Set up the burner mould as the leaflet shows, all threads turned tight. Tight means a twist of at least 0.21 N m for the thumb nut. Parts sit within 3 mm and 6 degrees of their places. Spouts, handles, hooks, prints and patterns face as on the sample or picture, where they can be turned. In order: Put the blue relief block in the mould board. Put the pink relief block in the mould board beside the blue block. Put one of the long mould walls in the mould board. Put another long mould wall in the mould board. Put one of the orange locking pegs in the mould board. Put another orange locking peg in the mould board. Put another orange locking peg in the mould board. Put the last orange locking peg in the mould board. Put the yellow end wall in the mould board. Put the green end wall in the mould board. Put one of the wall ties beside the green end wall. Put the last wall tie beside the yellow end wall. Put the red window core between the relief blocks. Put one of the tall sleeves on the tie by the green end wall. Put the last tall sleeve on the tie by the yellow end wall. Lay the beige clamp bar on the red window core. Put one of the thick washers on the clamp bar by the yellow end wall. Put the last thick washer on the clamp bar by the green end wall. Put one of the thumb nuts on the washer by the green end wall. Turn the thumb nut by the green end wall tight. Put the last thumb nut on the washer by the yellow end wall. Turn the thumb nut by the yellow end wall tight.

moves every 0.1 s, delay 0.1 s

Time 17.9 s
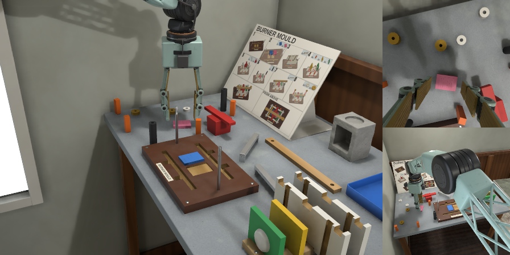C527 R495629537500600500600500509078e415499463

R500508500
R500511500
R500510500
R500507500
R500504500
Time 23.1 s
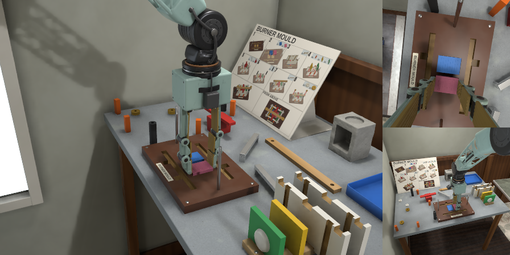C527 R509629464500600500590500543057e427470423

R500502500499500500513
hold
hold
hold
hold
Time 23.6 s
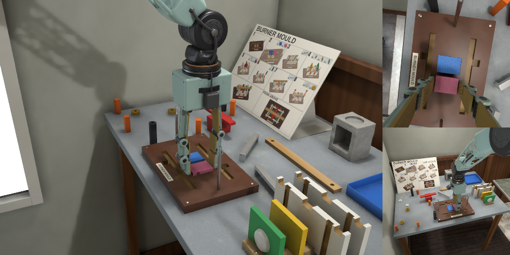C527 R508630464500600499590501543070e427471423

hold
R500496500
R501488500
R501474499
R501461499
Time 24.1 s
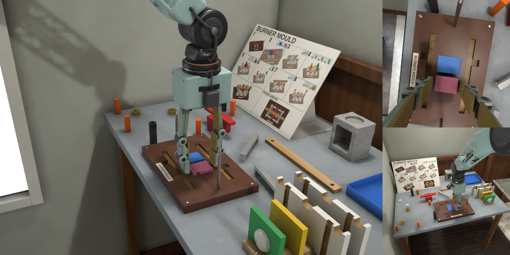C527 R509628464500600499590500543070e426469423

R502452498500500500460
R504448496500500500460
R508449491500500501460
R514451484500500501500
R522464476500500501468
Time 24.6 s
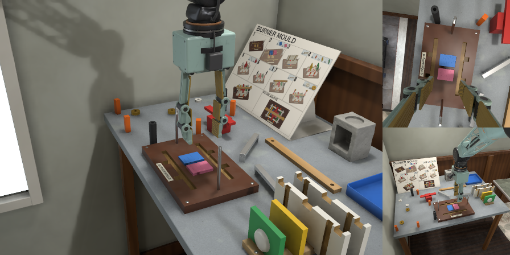C527 R510604462501600499590499543061e420457418

R531483467
R536498461
R538505459
R538506459
R538507459
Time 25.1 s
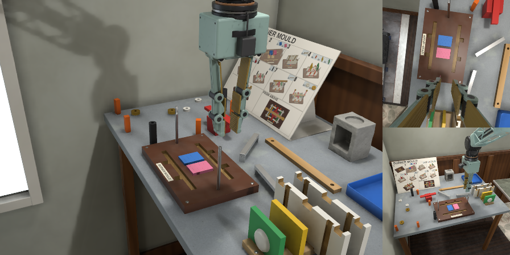C527 R526594445499600500590501543029e426459407

R537506459
R538505460
R538506460500500499500
R538506459
R536507460
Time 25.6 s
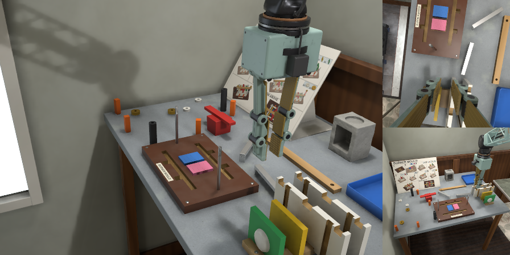C527 R545597424499600500590501543029e439472395

R534509464
R528514470
R520519479
R512519488
R505515495
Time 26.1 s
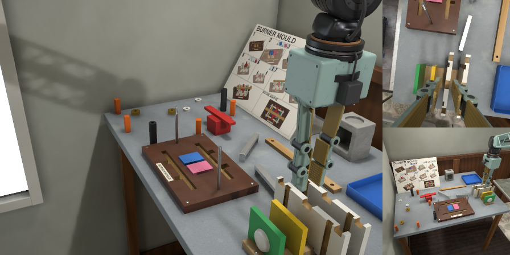C527 R560602406498600501590501543029e449488386

R502508499
hold
hold
hold
hold
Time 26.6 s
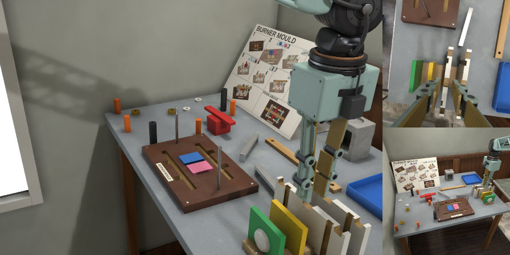C527 R562607405499600500590501543029e450491385

R499507500
R499513500
R500519501
R500520501
R500519500
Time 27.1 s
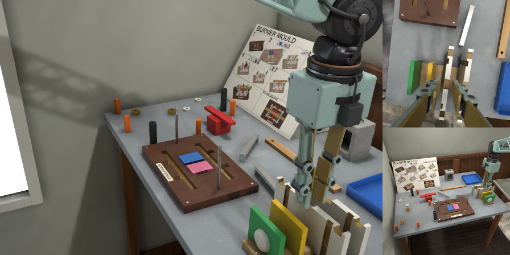C527 R562611405500600500590500543029e451492385

R500516500
R500510500
R500506500
hold
hold
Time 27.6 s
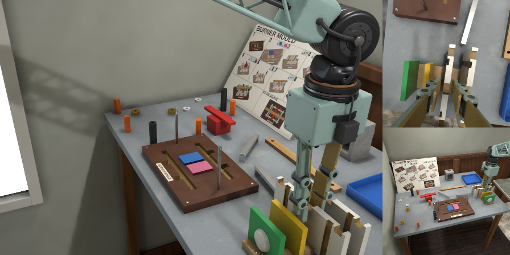C527 R562618405500600500590500543029e452495386

R500500500500500499471
hold
R500500500500500500500
hold
hold
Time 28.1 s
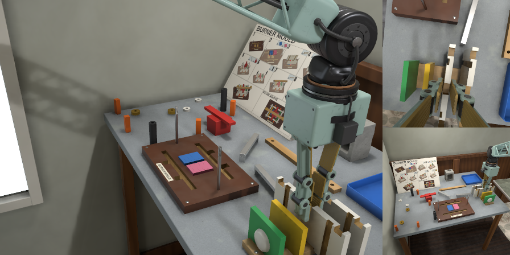C527 R562618405500600500590500543014e452495386

hold
R500499500
R500492500
R500484500
R498475503
R495473508
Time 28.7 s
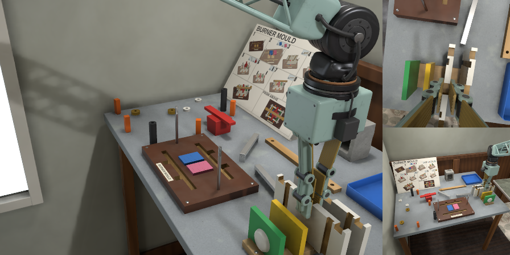C527 R562616405500600500590500543013e451493386

R486478521
R478486535
R471493544
R470495546
R471496545
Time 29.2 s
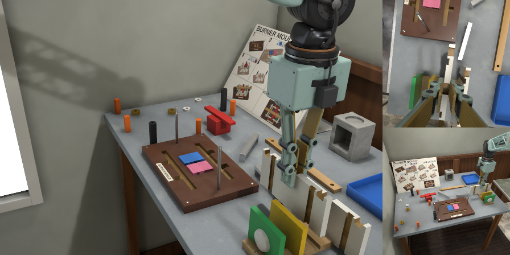C527 R554606418501600500590499543013e445482393

R472497545
R471498544
R471498544
R471498544
R471500545
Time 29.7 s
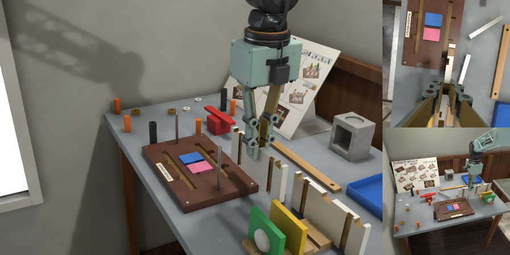C527 R539605442501600499590500543013e436473406

R471501545
R471501545
R473504542
R476507537
R481510530
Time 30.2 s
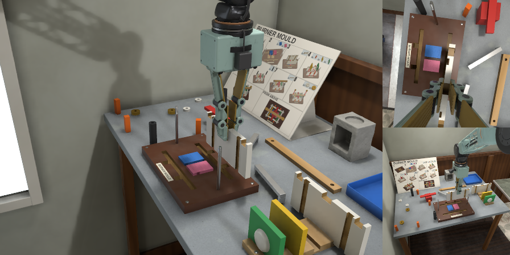C527 R524606465501600499590500543013e428469420

R486511522
R492510512
R496508505
R499504502
hold
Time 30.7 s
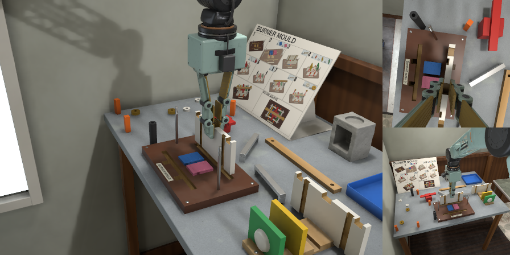C527 R518612475500600499590500543013e426471426

hold
hold
R500502500
R500504500
R500505500500500501500
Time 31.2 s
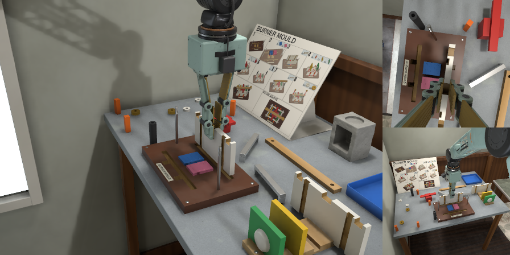C527 R518612476500600500590500543013e426472426

R500505500
R500506500
R500507500
R500506500
R500505500
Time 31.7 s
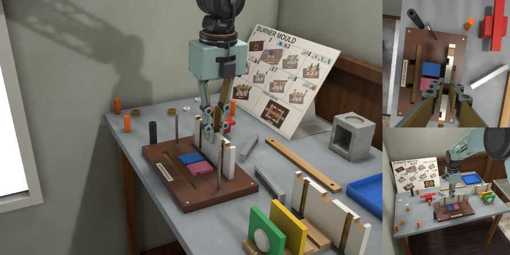C527 R518615476499600500590501543013e427474426

R500503500
R500502500
hold
hold
R500501500500500500513
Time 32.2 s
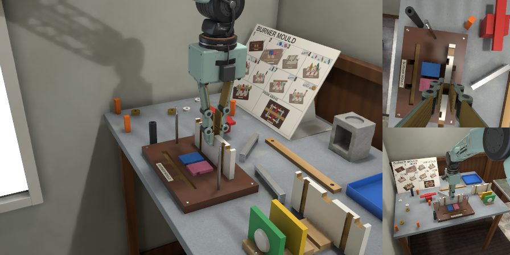C527 R518617476499600500590501543013e428475427

hold
hold
hold
R500495500
R500487500
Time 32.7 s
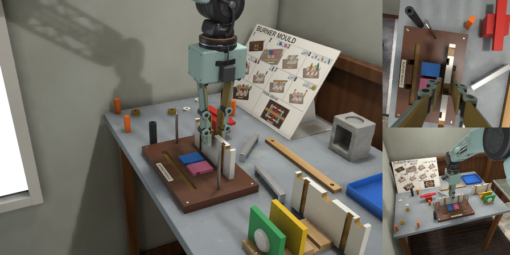C527 R518617476499600500590501543026e428475427

R500477500
R500472500
R507473492500500500508
R519479477
R531487464
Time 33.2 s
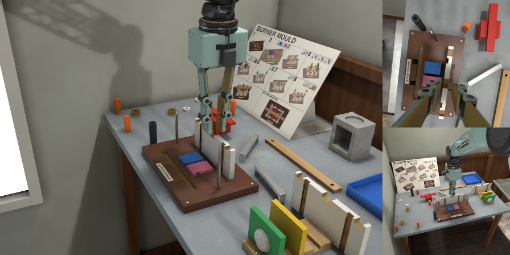C527 R518606475500600500590500543026e425469425

R536493459
R537495458
R537497458
R537498457
R537498457
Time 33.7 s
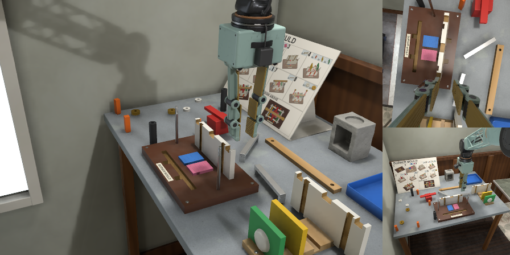C527 R536601454499600500590501543034e434475413

R537498458
R537499458
R538501457
R537502457
R536504459
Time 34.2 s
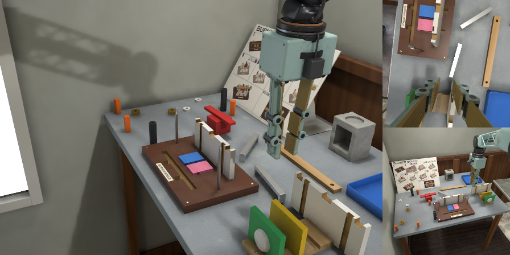C527 R555600432498600500590501543034e446488400

R534506462500500498500
R530509467
R524511473
R517512483
R509511491
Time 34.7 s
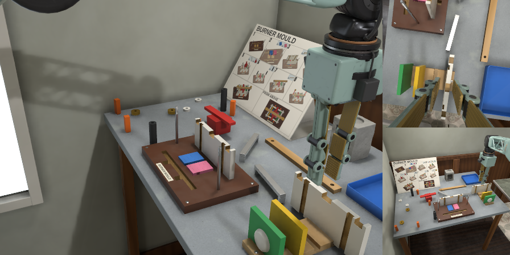C527 R571603413499600501590500544034e456509389

R504507497
R501503501
hold
R500500501
hold
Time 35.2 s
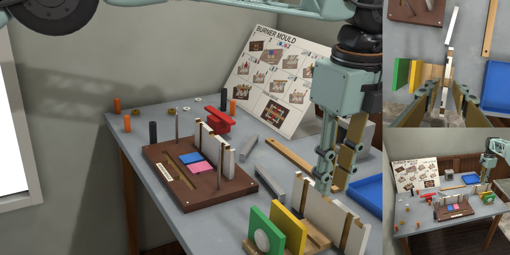C527 R573606411500600500590500543034e457513388

R500504500
R500509500
R500516500
R500520500
R499520500
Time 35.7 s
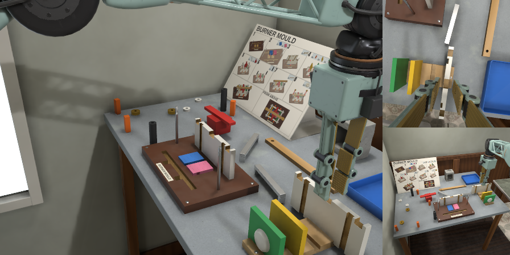C527 R573610411500600500590500543034e458514389

R500518501
R500513501
R500508500
R500503499
R501502500
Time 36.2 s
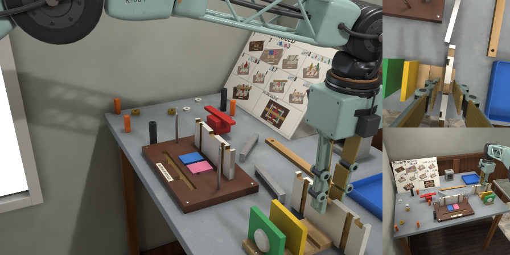C527 R573618411500600500590500543034e458517389

hold
hold
R500500500500500500466
hold
R500500500
hold
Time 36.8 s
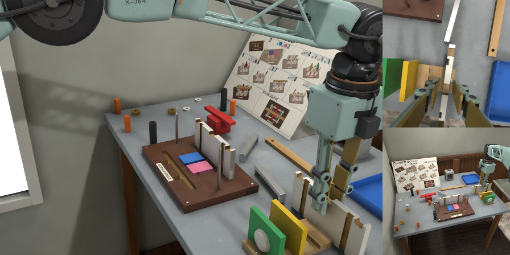C527 R573619411500600500590500543034e458517389

hold
hold
R500499500
R500491500
R500482500500501500500
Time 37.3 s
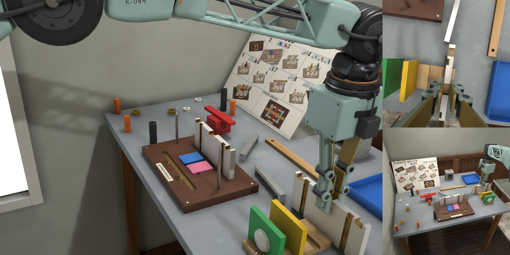C527 R573618411500600500590500543013e458517389

R499473500500503500500
R500469500500505500500
R500466500500511500500
R499465500500517500500
R496469500500519501500
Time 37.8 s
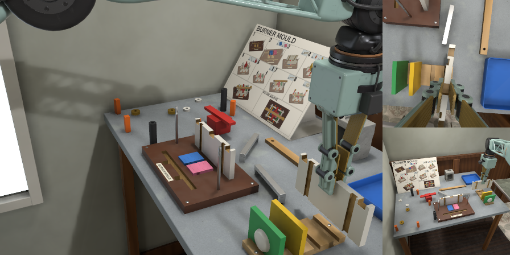C527 R573605411501600500594499535013e457511389

R493472500500519501500
R485478502500517501500
R476485503500514500500
R470489503499514500500
R463490504499516500500
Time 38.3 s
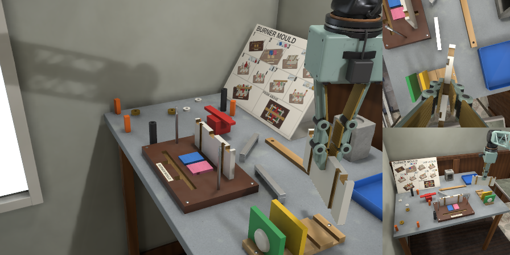C527 R567593412500600500600500504013e452496388

R459493505500518501500
R458495506500519501500
R460497506500519502500
R461499507500519502500
R465500507500519502500
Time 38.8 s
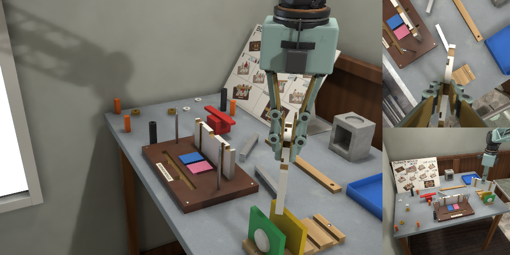C527 R547590414502600500596498471013e437467390

R467501508500519502500
R469500508500519503500
R470501508500519502500
R471502508500519502500
R473502509500520501500
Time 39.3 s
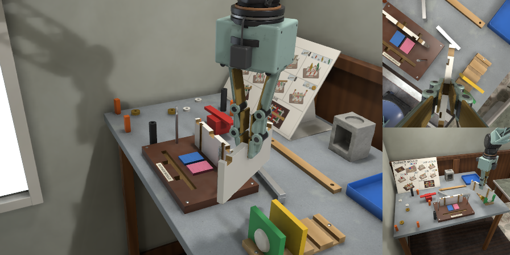C527 R530591419501600500580499440013e427454392

R475502509500519501500
R476503510500519501500
R477503510500519501500
R478503510500519501500
R479502510501519501500
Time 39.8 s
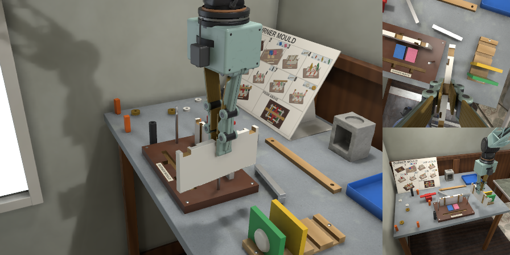C527 R517593424501600499553499415013e419446395

R480503511501520501500
R481504512500519501500
R482504512500519501500
R483503512500519501500
R485504512500519501500
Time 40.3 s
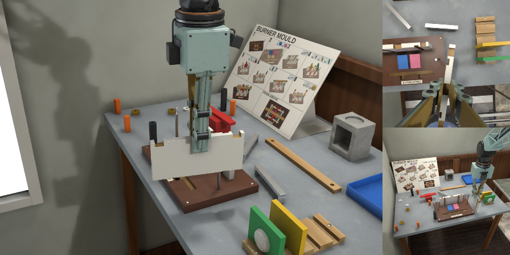C527 R506595430501600500520499402013e415442398

R485504513500519501500
R486504513500519501500
R487504514501519501500
R489505515501519500500
R489505515500520500500
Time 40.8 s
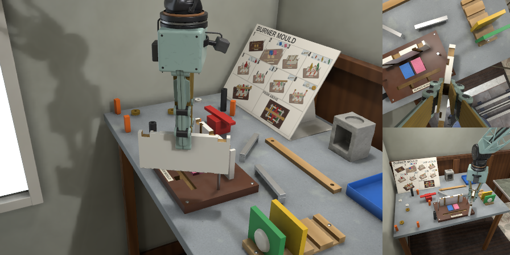C527 R499597436500600500485500401013e412441402

R490505516500519500500
R492506517500519501500
R493506518501519501500
R494506518501519500500
R495506518501519500500
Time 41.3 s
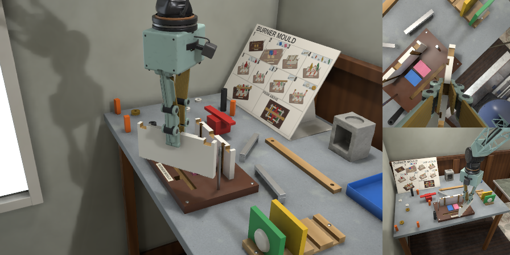C527 R494600445499600499451499413013e411442408

R496507520500519500500
R498508522500519500500
R500509523500519500500
R501511522501518500500
R503513521501517499500
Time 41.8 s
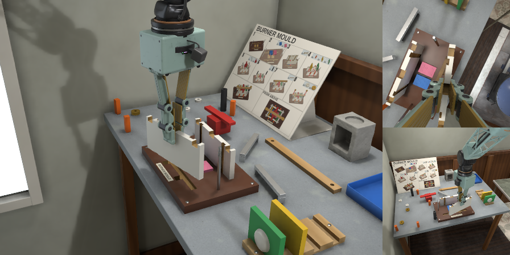C527 R493604456499600499424499435013e411446415

R503512518501514499500
R502512514501511499500
R502510508501507500500
R501505503501504500500
R501503501
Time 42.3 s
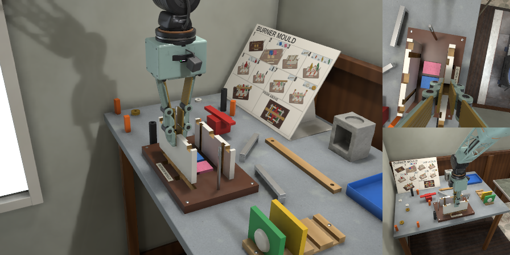C527 R494611464500600500411499455013e414452420

hold
hold
hold
R500501499499501499500
R501503498
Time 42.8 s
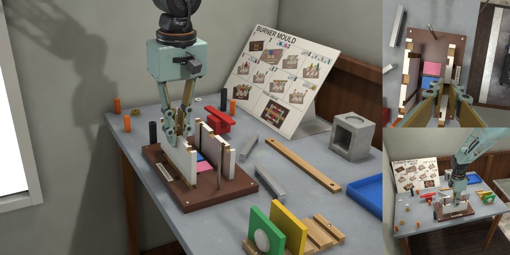C527 R494612464500600500410500456013e414452420

R500505499
R500506499
R500506500
R500506500
R500506500
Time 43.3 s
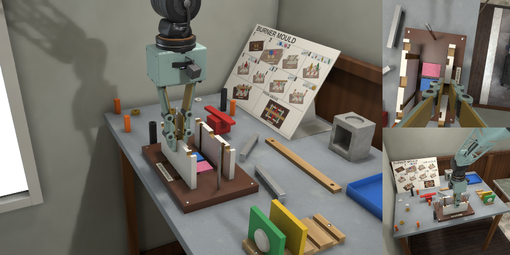C527 R494615464500600500410500457013e415454421

R500505500
R500503500
R500502500
hold
hold
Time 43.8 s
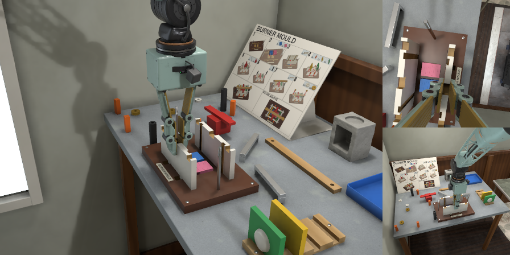C527 R494617464500600500410500457013e416455421

R500501500499500500513
hold
hold
hold
hold
hold
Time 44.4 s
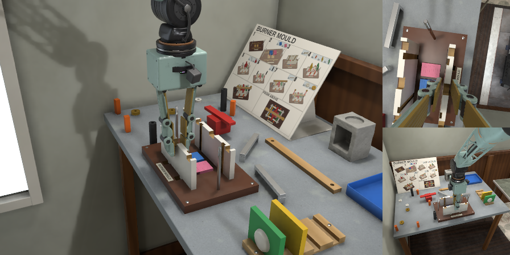C527 R494617464500600499410500457026e416455422

R500495500
R500487500
R500477500
R500471500500499500500
R502469508500495500510
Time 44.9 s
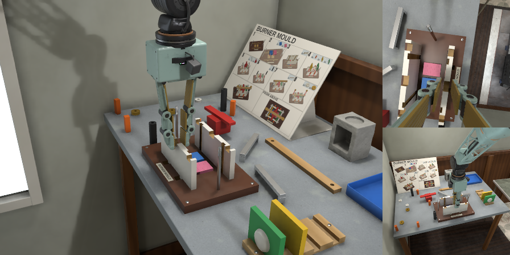C527 R494611464501600499410500457026e414452421

R505469524500489500500
R507474538500484501500
R507482544500482501500
R508490545500480501500
R508493544500480500500
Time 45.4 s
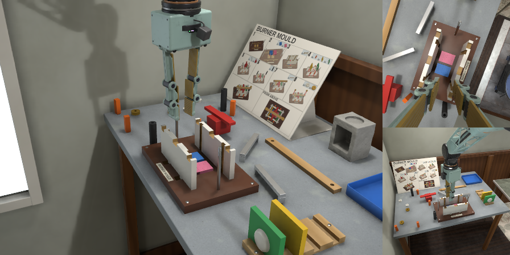C527 R497597479500600499423500437036e411451425

R508496543501480500500
R507497542501480499500
R507500541501480499500
R507503542501481499500
R508509541501481500500
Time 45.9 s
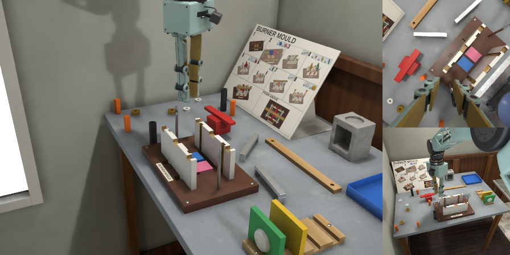C527 R501595501500600499450499413036e413463437

R507516539501480500500
R506525534502481499500
R505534529502482499500
R503537520502484499500
R503536512501487499500
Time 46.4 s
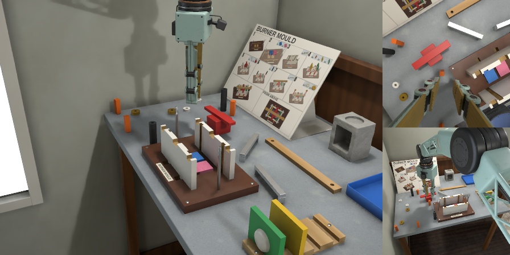C527 R504606519500600499482499402036e417481450

R501527504501491499500
R501518502502495499500
R500510500501497500500
R500503500501499500500
hold
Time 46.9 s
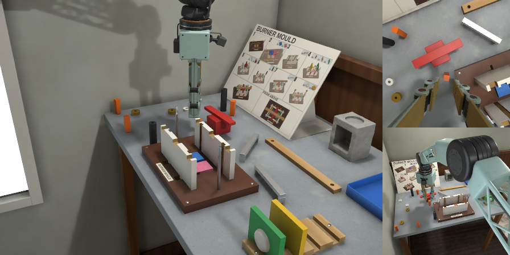C527 R505617521500600499495499400036e419489453

hold
hold
R500508500
R500516500500501500500
R500521500
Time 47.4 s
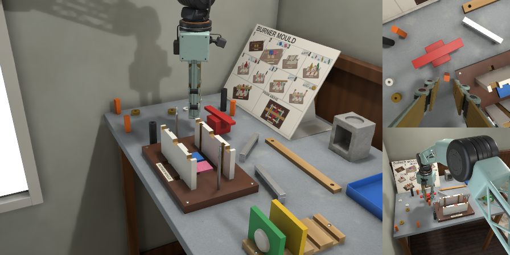C527 R505619521500600500494500400036e419489452

R500518500
R500512500
R500509500
hold
R500501500
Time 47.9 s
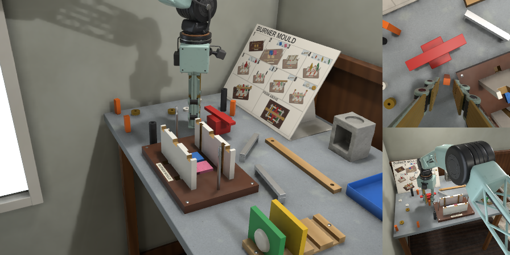C527 R505626521500600500494500400036e421494454

hold
R500500500500500499464
hold
R500499500500500500500
R500500500
hold
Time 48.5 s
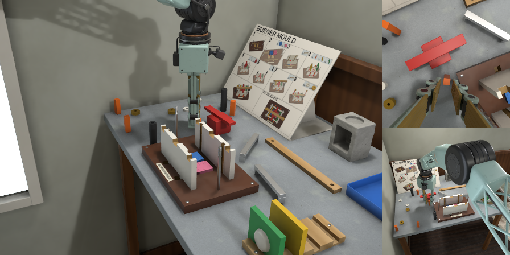C527 R505626521500600500494500400023e420493454

hold
R500499500
R500491500
R500481499500499500500
R499465495500497500500
